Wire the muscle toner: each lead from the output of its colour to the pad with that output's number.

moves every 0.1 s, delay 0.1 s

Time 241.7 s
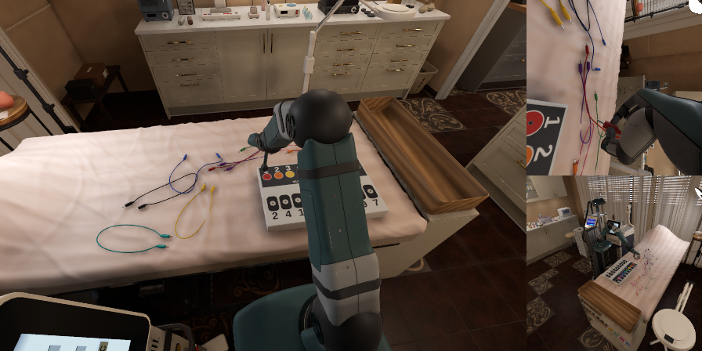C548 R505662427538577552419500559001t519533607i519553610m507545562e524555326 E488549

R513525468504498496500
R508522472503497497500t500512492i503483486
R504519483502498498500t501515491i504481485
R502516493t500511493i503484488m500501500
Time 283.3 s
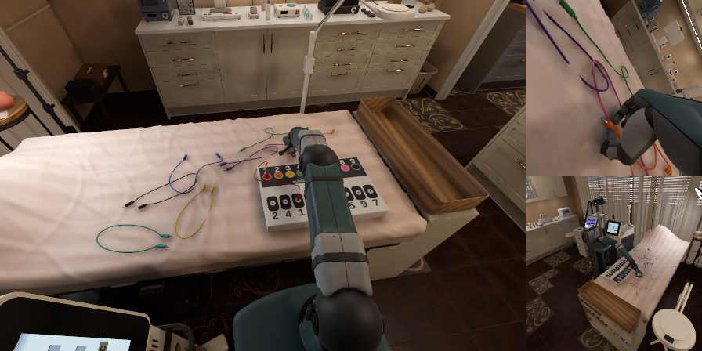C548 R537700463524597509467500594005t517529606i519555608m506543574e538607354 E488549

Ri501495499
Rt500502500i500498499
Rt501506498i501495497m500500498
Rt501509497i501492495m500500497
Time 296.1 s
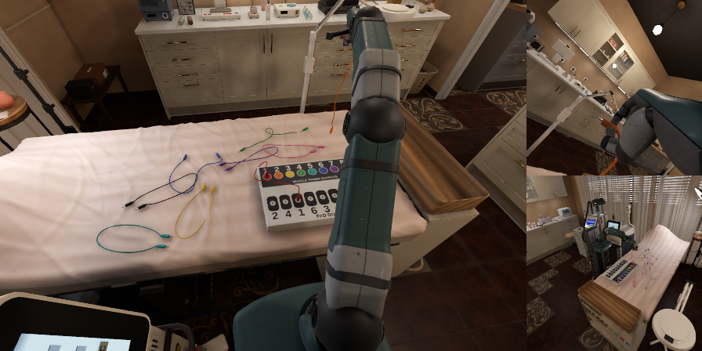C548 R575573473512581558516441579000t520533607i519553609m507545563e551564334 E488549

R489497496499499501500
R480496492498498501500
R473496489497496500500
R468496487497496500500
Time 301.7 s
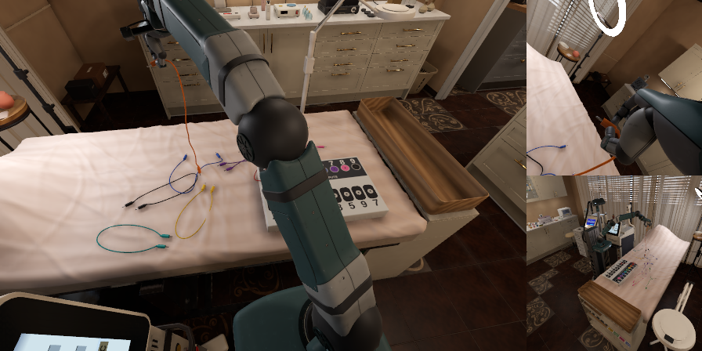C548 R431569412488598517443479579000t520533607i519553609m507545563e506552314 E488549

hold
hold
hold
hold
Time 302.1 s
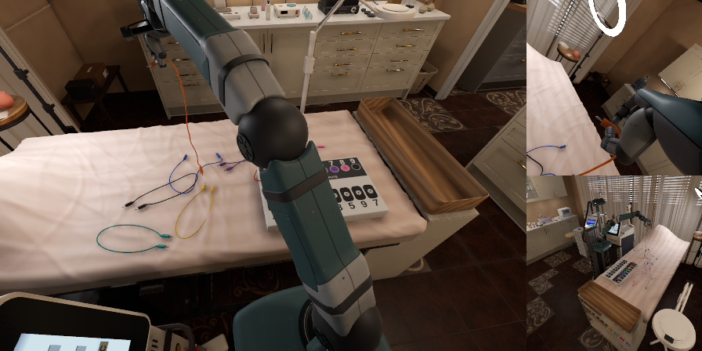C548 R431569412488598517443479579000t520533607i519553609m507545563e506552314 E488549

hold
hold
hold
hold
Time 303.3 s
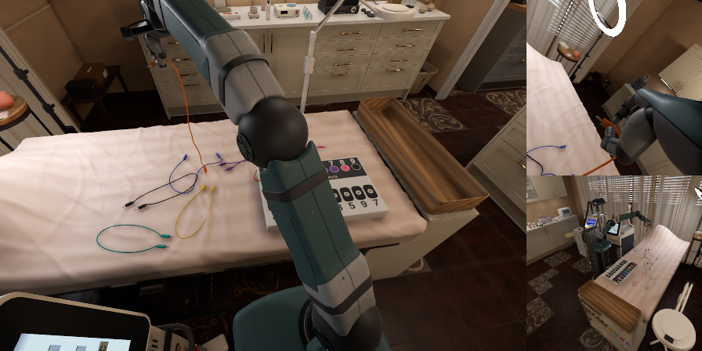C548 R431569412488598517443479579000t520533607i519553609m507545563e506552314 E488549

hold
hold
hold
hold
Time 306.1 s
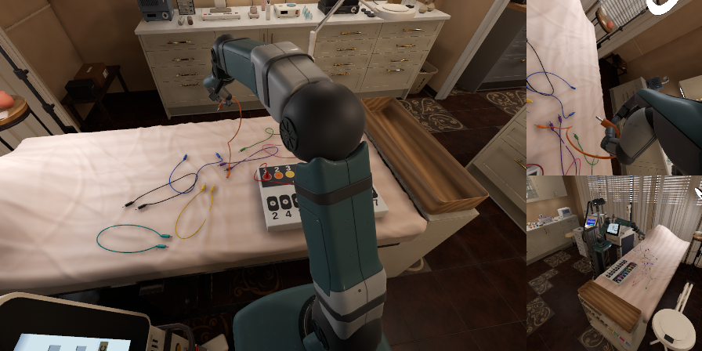C548 R472605418522594527424499565000t520533607i519553609m507545563e521543308 E488549

R530543504507496494500
R530544504507496494500
R531544505507497494500
R531543505507498494500
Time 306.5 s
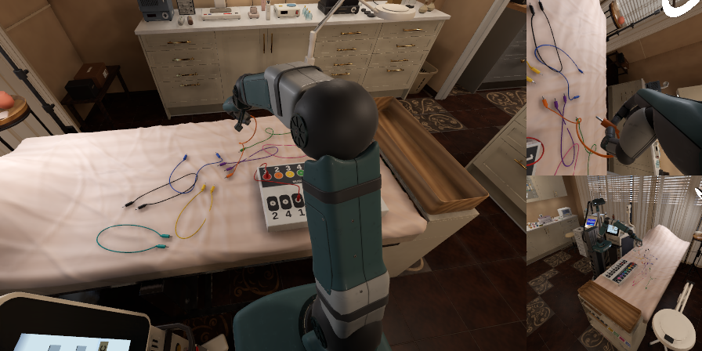C548 R486624420529588539420500560000t520533607i519553609m507545563e524543308 E488549

R532542506507499495500
R534541508507500495500
R535539509507501495500
R536537510507501495500
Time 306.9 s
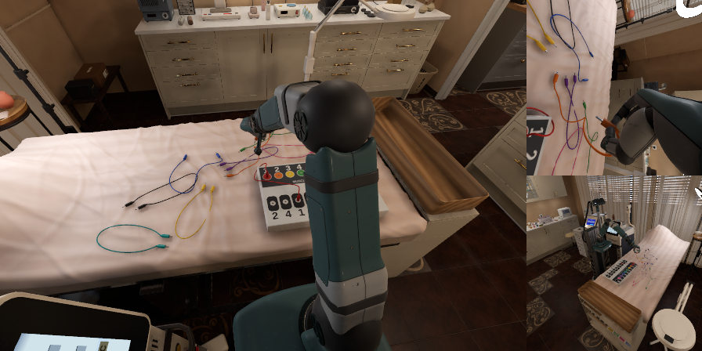C548 R499642423535580548419500559000t520533607i519553609m507545563e526546314 E488549

R537537509506502495500
R536537504506502495500
R531536493507501495500
R525534481507500495500
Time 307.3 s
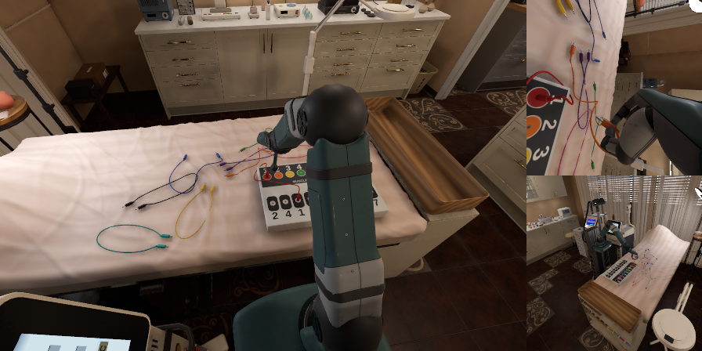C548 R515658426542573554421500561000t520533607i519553609m507545563e528552324 E488549

R517528474506499495500
R509522474504498496500
R504519482
R501517492
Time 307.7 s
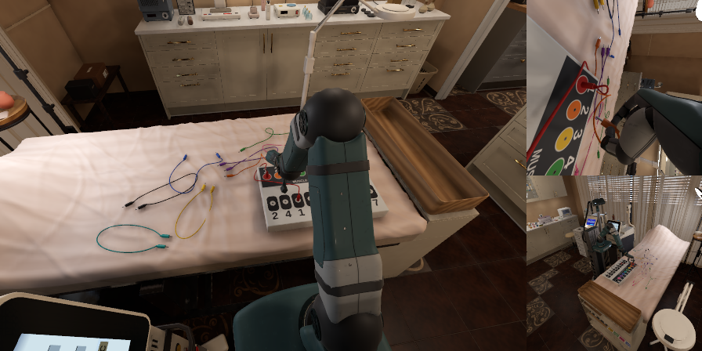C548 R523671416545565562419500559000t520533607i519553609m507545563e530556329 E488549

R501511498500500500500
hold
hold
hold
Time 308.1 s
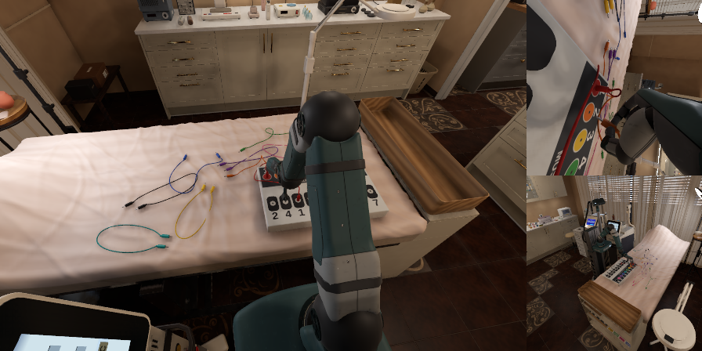C548 R523675415545564562419500559000t520533607i519553609m507545563e529558330 E488549

R498506503
R497512506
R498513508
R499510507501500500500
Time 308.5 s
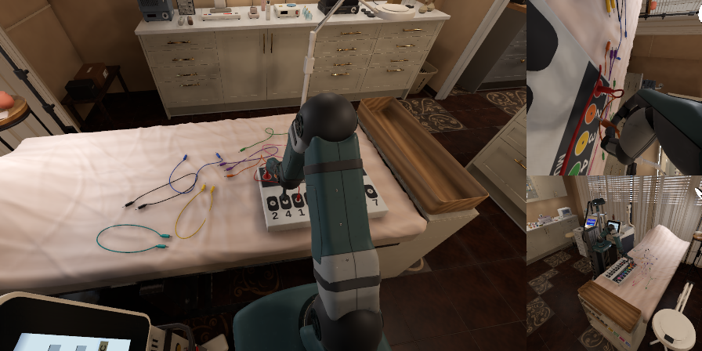C548 R522677416545565562419500559000t520533607i519553609m507545563e529560332 E488549

R499507506
R499505505
hold
R500502501
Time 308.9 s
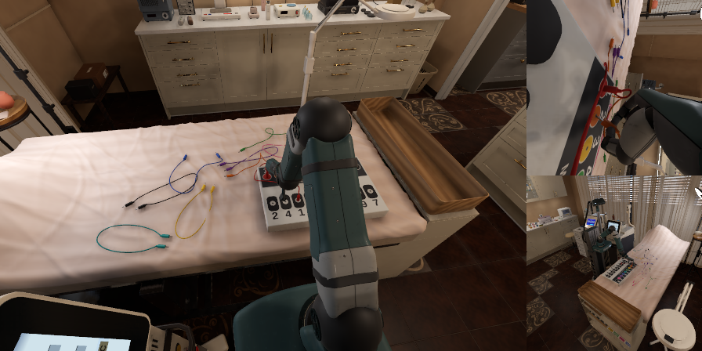C548 R522681419545564562419500559000t520534607i519553609m507545563e528564335 E488549

hold
hold
R500500500
R500498500
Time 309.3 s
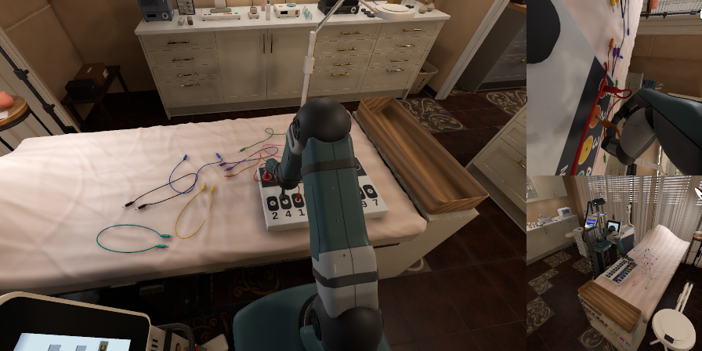C548 R522681419545564562419500559000t519534607i519553609m507545563e528564335 E488549

R500498499
hold
R500501499
R500502500
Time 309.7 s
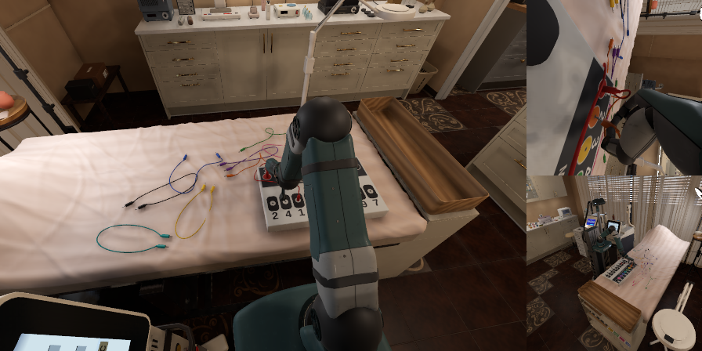C548 R522680419545564562419500559000t520533607i519553609m507545563e528563335 E488549

R500503500
hold
R500503499
hold
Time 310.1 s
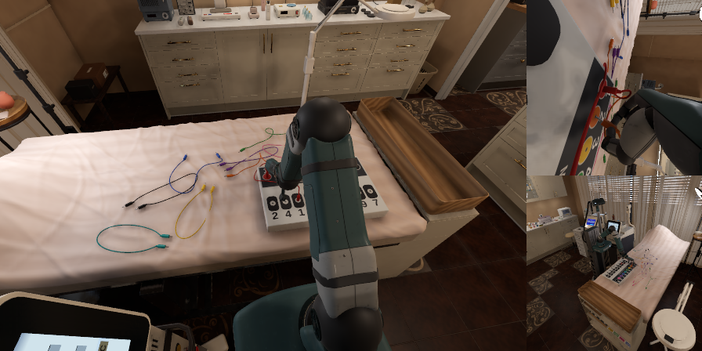C548 R521680419545564562419499559000t519534607i519553609m507545563e528564335 E488549

hold
R500501500
R500498500
hold
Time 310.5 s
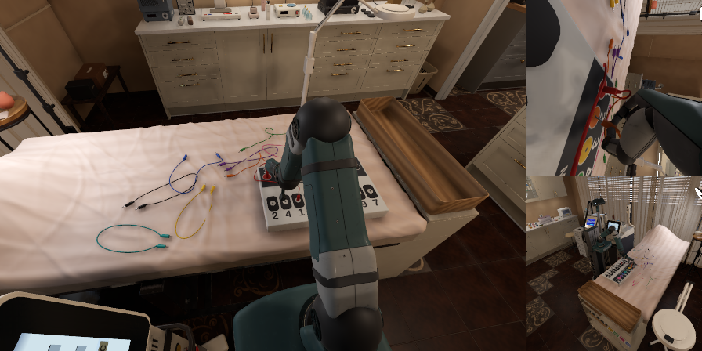C548 R521680419545564562419499559000t519534607i519553609m507545563e528564335 E488549

R500500500
R500501499
R499502500
R499502500
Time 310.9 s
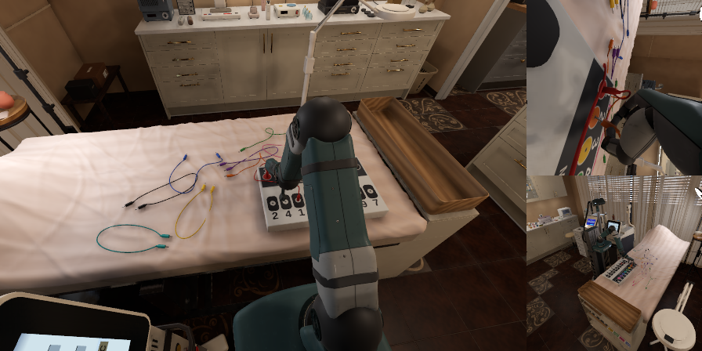C548 R521680419545564562419499559000t519534607i519553609m507545563e528564335 E488549

R500503499
R500503499
hold
hold
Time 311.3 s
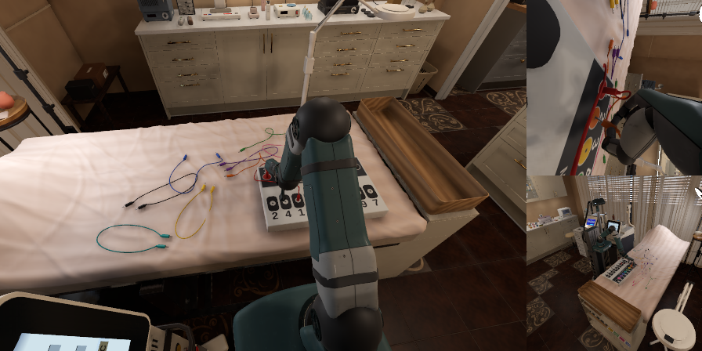C548 R521680419545564563419499559000t519534607i519553609m507545563e528564335 E488549

R500504500t502518488i506477482m500501499
R500504499t502514491i505480485
R499503497500499499500t501510494i504484489
R497503494t501507495i503486490
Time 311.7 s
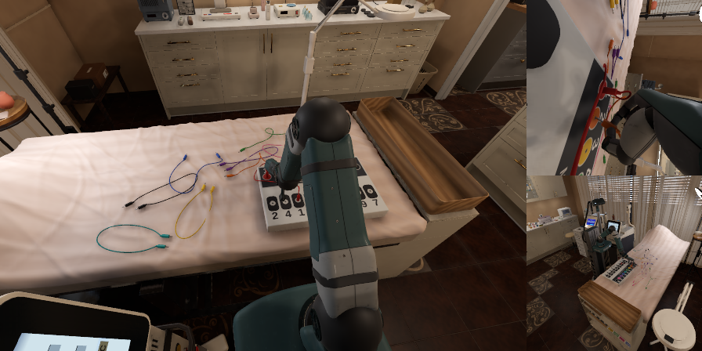C548 R521680419544564563419499558001t519533608i519553609m507546562e528564335 E488549

R497503493t501506496i503487492
R497502493499500500500t501505496i502488492
R497502493499499500500t499505496i502489493
R498502494t499504496i502490494
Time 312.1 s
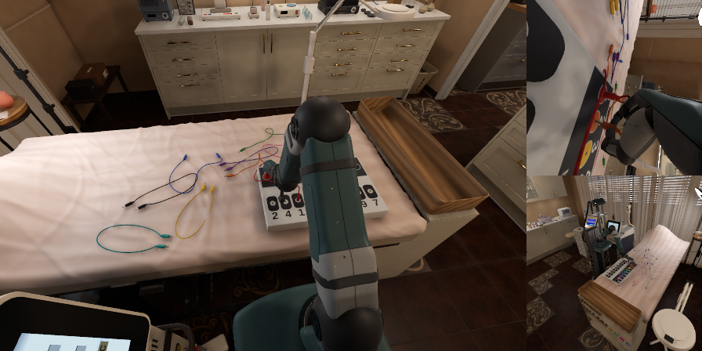C548 R519680416544564563418500557002t519532608i520553610m507546562e527562334 E488549

R499502495
hold
R500502499t500503497i502490494m500499500
hold
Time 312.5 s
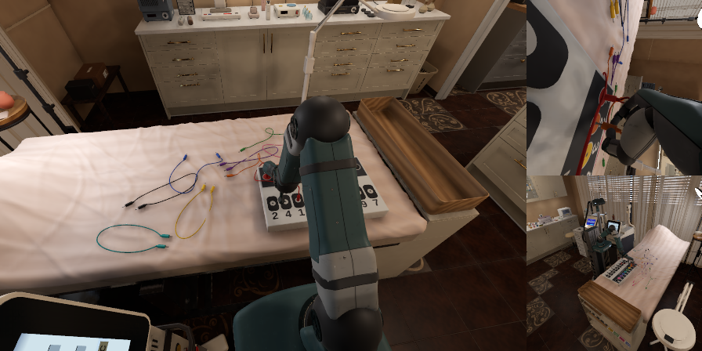C548 R519680415544564563418500557002t518533608i519553610m507546562e527562334 E488549

Rt500504496i502489493m500499501
R500502498t501510493i502484489m500499502
R500503497t501516490i503479484m500500502
R499504498t502516489
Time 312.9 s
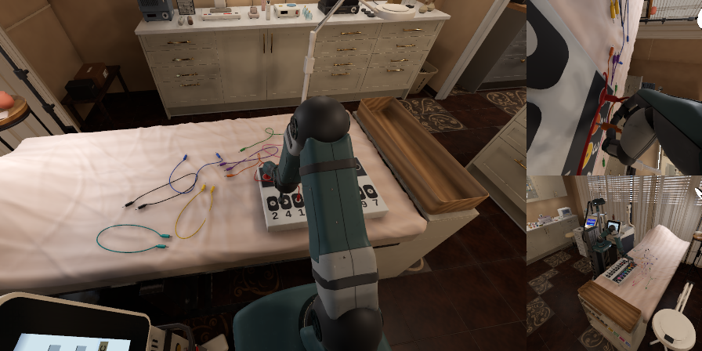C548 R519680415543564563418500557001t518533608i519553610m507544564e527562334 E488549

R499505499m500501499
R500506499
R500506499
R500506499
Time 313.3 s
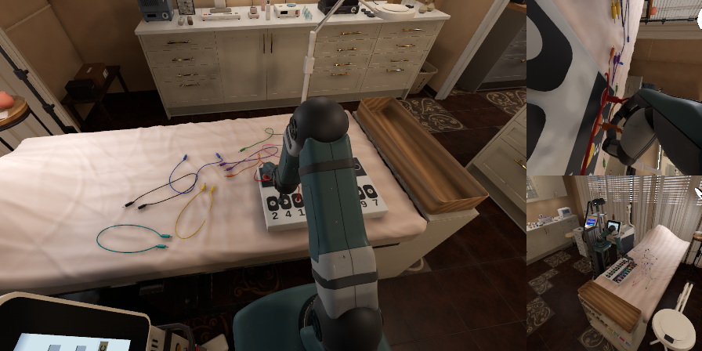C548 R518681415543564564418499557001t517533608i519553610m507545563e527563334 E488549

R500505499
hold
hold
R500502500500500500500t502516491
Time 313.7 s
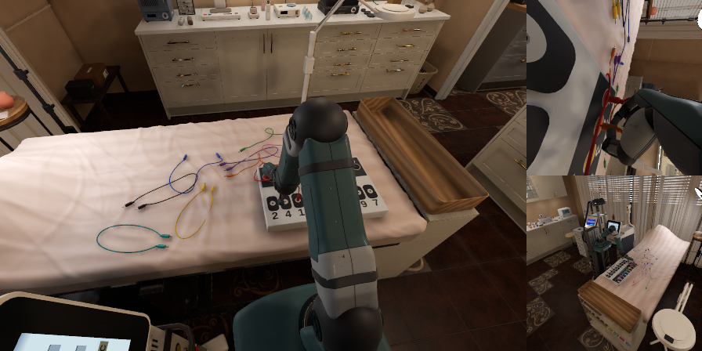C548 R518682415543564564418499557001t517533608i519553610m507545563e527564335 E488549

R500500500t501512493i503486489m500500502
Rt501504497i501500495m500499503
R500499500t500498499i499510497m500497509
R501498500496502503500t500496500i498511498m499499509
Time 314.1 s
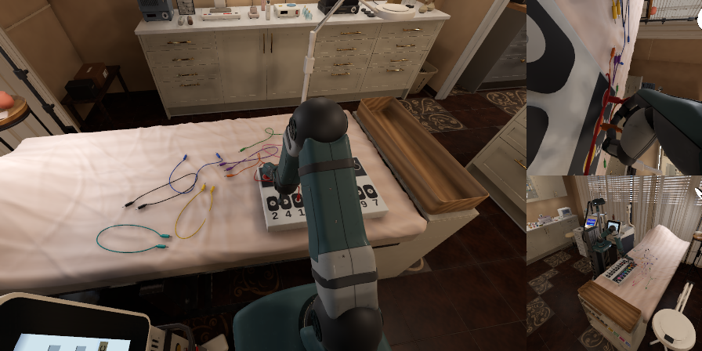C548 R518682415543564563418499557002t518533607i519555608m507544565e527564335 E488549

R502496501492505506500i498511500
R503494502490507508500t500498499i499508500m500500502
R504494501489509509500t500500499i499505500m500500501
R504494501489510510500m500500501
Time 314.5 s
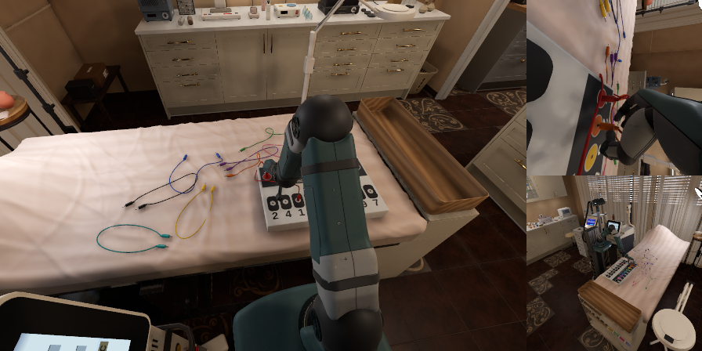C548 R519681415542574552423499563011t518529607i517567607m506543573e528561332 E488549

R503495501489511510500i500498501
R502496501490511510500i500496501
R502497501491511510500
R502498501492512510500
